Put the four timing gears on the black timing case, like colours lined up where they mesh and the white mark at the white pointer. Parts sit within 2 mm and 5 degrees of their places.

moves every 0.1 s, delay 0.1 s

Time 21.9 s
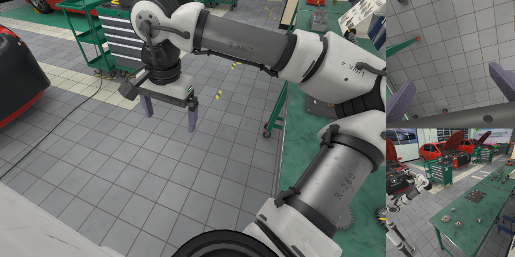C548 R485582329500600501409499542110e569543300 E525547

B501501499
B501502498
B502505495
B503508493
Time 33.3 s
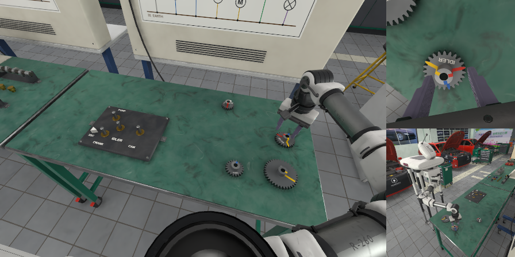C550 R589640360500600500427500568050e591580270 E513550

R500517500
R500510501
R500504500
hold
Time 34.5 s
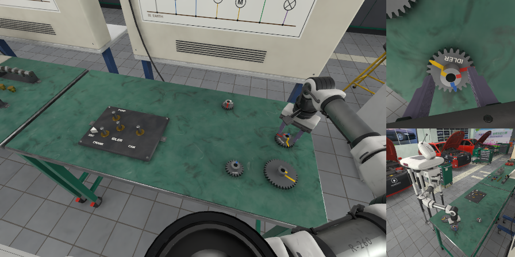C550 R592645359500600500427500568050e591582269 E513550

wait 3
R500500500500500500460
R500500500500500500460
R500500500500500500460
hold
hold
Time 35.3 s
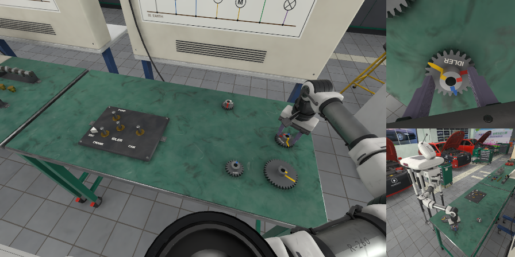C550 R592646360500600500427500568044e591582269 E513550

R500500500500500500463
hold
hold
R500494500
R500484500e500497499
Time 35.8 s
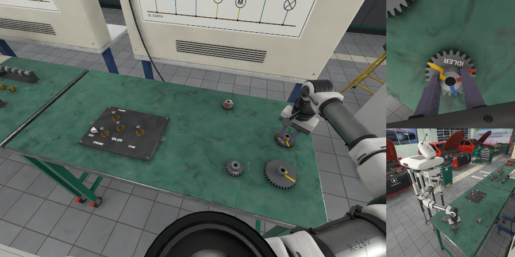C550 R592646359500600500427500568029e591582269 E513550

R497468500500498500500e501488500
R490453500500496500500
R475454502500493500500
R455466505500491500500
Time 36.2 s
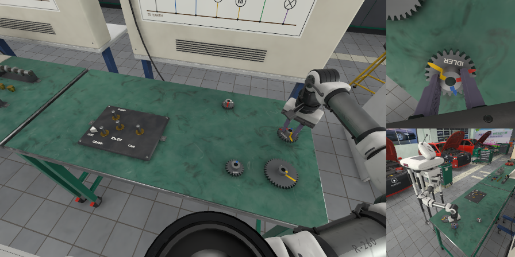C550 R589631359500600500424500565029e591574269 E513550

R441485505500489500500
R436494505500488500500
R435498504500487500500
R435499504500486500500
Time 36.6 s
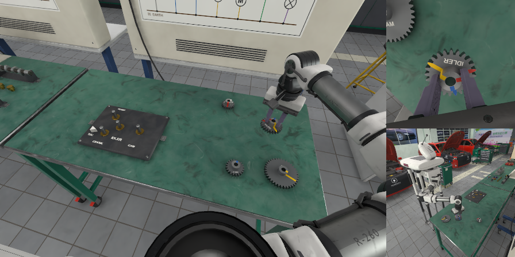C550 R565625361500600500415500552029e589571275 E513550

R435499505500486501500
R435499505500485501500e487502531
R435499505500485500500e485503533
R435499505500484500500
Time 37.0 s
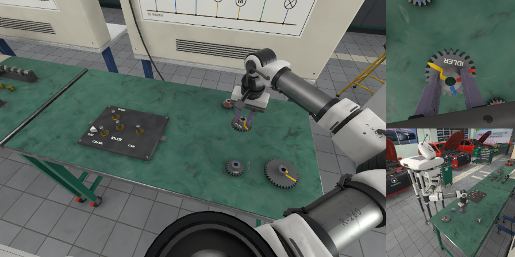C550 R534626363500600500405500530029e584573288 E513550

R435499505500484500500
R435499505500484500500
R435498505500484500500
R435498505500484501500
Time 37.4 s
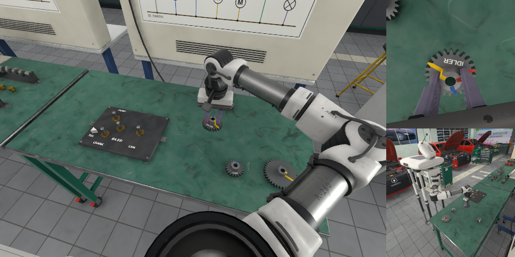C550 R510627365501600500401501510029e573573304 E513550

R436498505500484501500
R436499505500485500500
R435499505500485500500
R435498505500485500500
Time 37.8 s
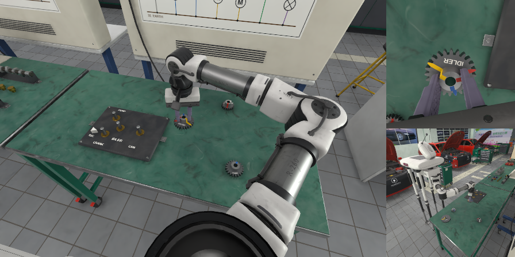C550 R483627367500600500401500488029e557572319 E513550

R435498505501486501500e451504530
R435498505501486501500e448504527
R435499505500487500500e446500523
R436499505500488500500
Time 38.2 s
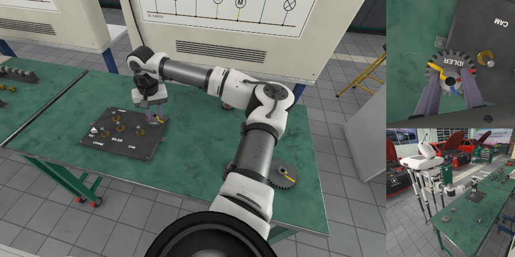C550 R453627369500600500406500465029e535572331 E513550

R438500505501489500500
R441503505501490501500
R451505504500492501500
R464506503500495500500
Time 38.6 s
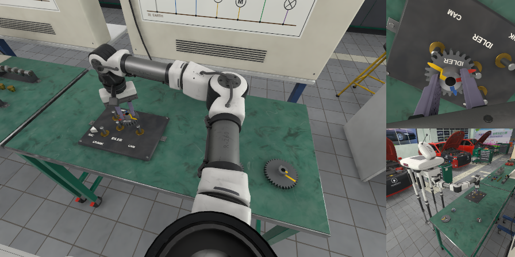C550 R430628370500600500412500453029e512572336 E513550

R479504502501497500500
R492501501
hold
hold
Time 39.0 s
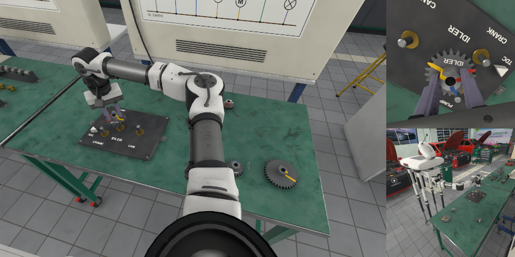C550 R423630371500600500414500450029e507573336 E513550

hold
hold
R500499500
R499500502
R498502503
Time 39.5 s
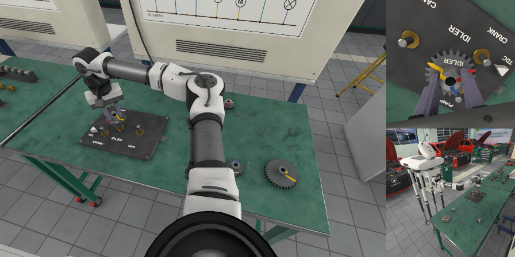C550 R423630372500600500414500450029e507573336 E513550

R499503503
R500504501
R500504500
R500504500
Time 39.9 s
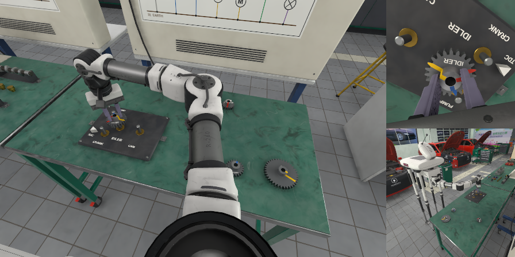C550 R422632372500600500414500450029e506574336 E513550

R500504500
R500504500
R500504500
R500504500
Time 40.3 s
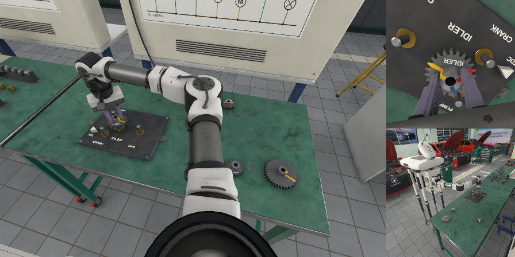C550 R422635372500600500414500450029e506575336 E513550

R500505500
R500505499
R500504499
R500504500
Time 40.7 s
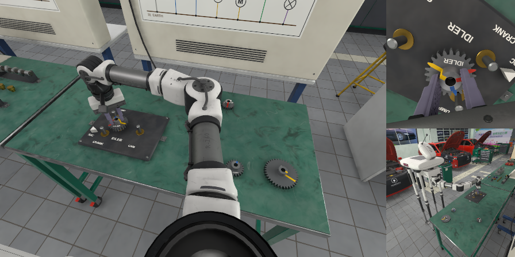C550 R422637372500600500414500450029e506577336 E513550

R500504500
R500504500
R500504500
R500504500
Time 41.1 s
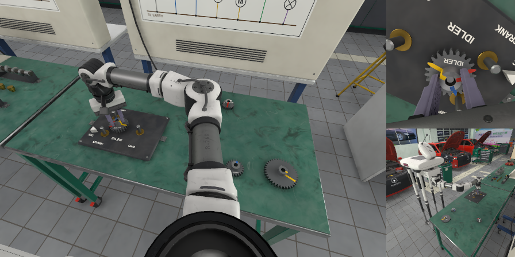C550 R422640372500600500414500450029e506578336 E513550

R500504500
R500504500
hold
hold
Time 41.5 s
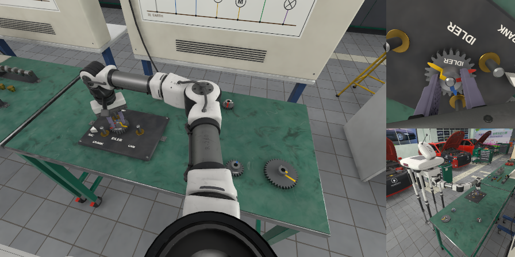C550 R422641372500600500414500450029e506579336 E513550

R500501499500500500521
hold
hold
R500501500
hold
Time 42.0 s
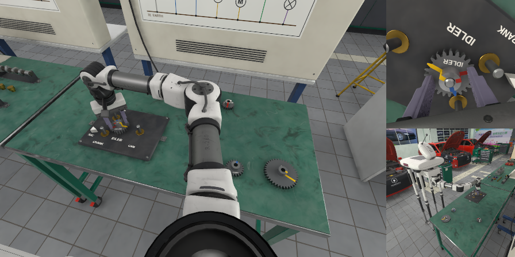C550 R422642372500600500414500450051e506579336 E513550

hold
R500498500
R500488500
R502476501500502500500
R509464503500507500500
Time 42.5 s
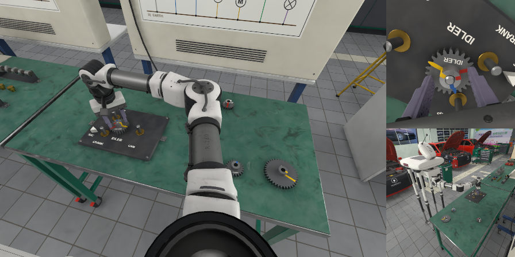C550 R423637372500600500413500450051e506576336 E513550

R520461505500514500500
R538472511500521500500
R552489516500527500500
R560501518499532500500
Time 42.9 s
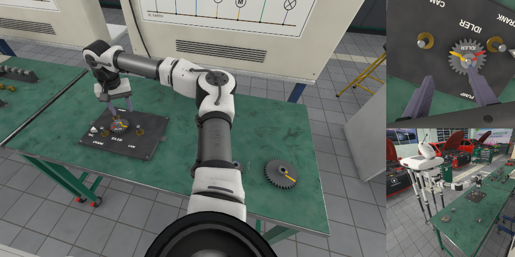C550 R440626378500600501402500482051e518570335 E513550

R560504518499534500500e543505491
R560505517500536500500
R559506518500538500500
R558505518500539500500
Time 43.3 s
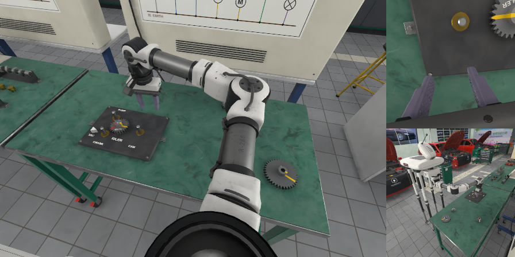C550 R462628384499600500404499528051e535572331 E513550

R557505517500539499500
R557505516500538499500
R557504517500538500500
R557504518500539500500
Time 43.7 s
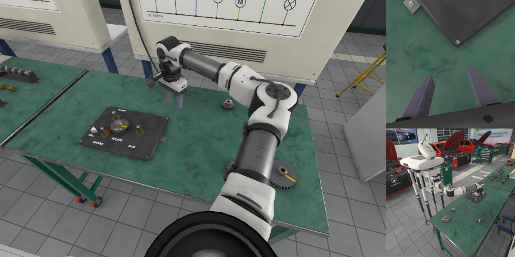C550 R489630392499600500439500579051e548573325 E513550

R557505517500539500500
R558505518500538499500
R560505518500537499500
R560505518501535500500
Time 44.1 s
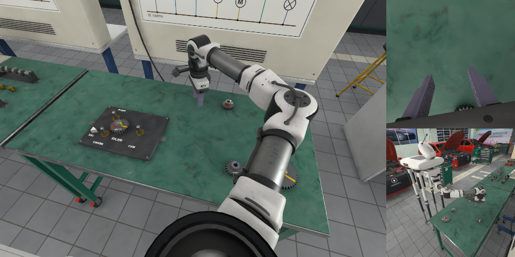C550 R510632399500600499483501599051e555573321 E513550

R560505518501532500500
R556504517500528500500
R550503515500523499500
R538503511500517499500
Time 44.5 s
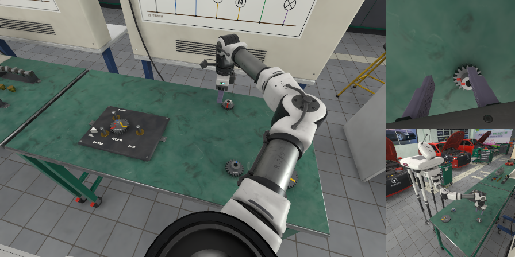C550 R533634406500600500525501597051e557574319 E513550

R525502508501510500500
R512501504501505500500
hold
hold
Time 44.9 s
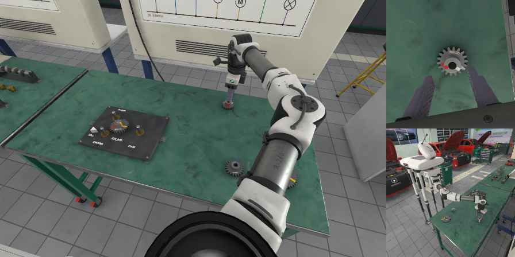C550 R540634408500600500535500594051e557575319 E513550

R500501501
R500507502
R499514503
R499520503
R499523502
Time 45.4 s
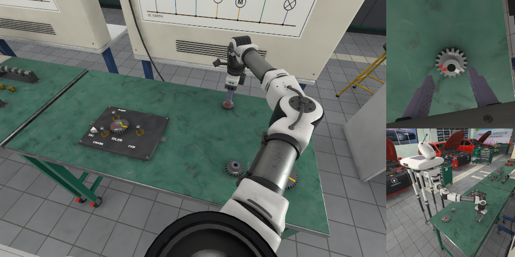C550 R540638409500600500534500594051e556577320 E513550

R500521501
R500516501
R500508500
hold
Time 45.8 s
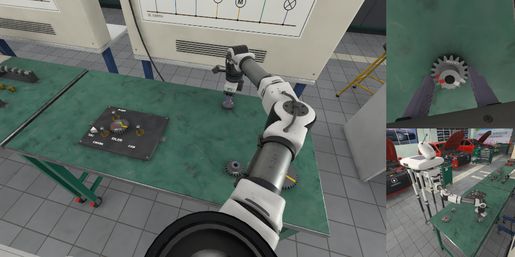C550 R540646410500600500534500594051e556580320 E513550

R500500500
hold
R500500500500500500460
R500500500500500500460
R500500500500500500460
hold
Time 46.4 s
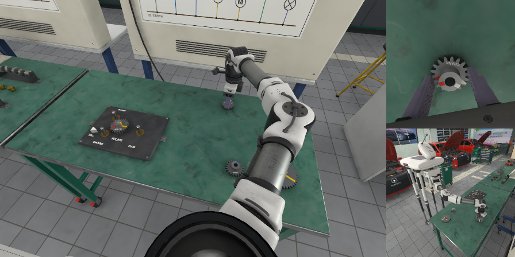C550 R540646410500600500534500594030e556581320 E513550

R500500500500500500464
hold
R500498500
R500489500
R499477500500499500500
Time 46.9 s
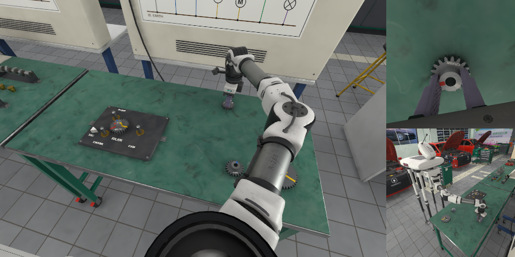C550 R540646409500600500535500594029e556580320 E513550

R495461498500493500500e501483501
R487452496500487500500e501481500
R470460489500481500500e503483498
R453475483500477500500
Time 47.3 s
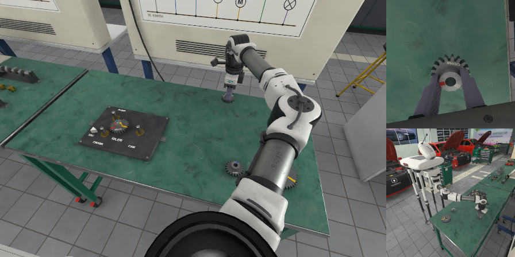C550 R534629408500600501519499598029e557573319 E513550

R442490480499473500500
R439496480499470500500
R438500479499468500500
R439500479500467500500
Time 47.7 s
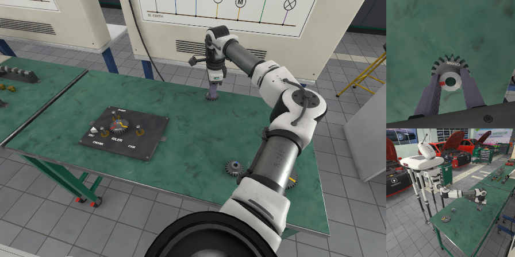C550 R509626399500600500477500597029e555571320 E513550

R439500479500466501500
R440500479500466501500
R439500479499465500500
R439499479499464500500
